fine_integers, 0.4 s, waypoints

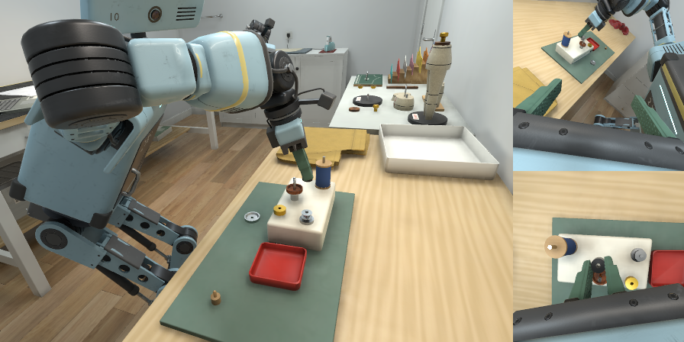R 516 -314 132, 32 -4 -95, -13 -99 -1, 20. L 446 102 281, -11 -89 -44, -96 -2 29, 110. Camera 397 -863 420, 2 89 -45, 100 -6 -6
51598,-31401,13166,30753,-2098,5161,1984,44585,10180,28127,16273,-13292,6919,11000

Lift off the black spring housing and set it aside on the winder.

53495,-31968,8935,30734,-2100,5228,0,44582,10187,28108,16273,-13290,6916,11000
